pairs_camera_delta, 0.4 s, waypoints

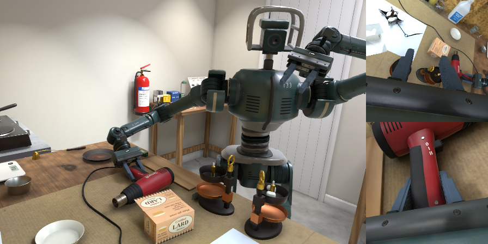R -174 209 1042, 54 72 -45, -76 18 -62, 44. L 301 -104 737, -63 69 -35, -75 -43 50, 45. Base. Camera 1394, 5 -97 -25

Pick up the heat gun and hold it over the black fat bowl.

R: position x=+6 y=-28 z=-12 rotation rx=+2.5 ry=-1.2 rz=+4.3 grip=-10 | L: position x=+0 y=+0 z=+1 | base forward=+0 left=+0 turn_left=+0.0
